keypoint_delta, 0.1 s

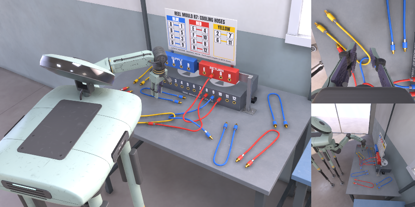R -106 1058 1509, -14 98 15, 69 -1 73, 30. Base. Camera 1210, -7 60 80, 99 11 0

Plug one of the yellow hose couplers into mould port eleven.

R468518499500500486485500498 B500500500
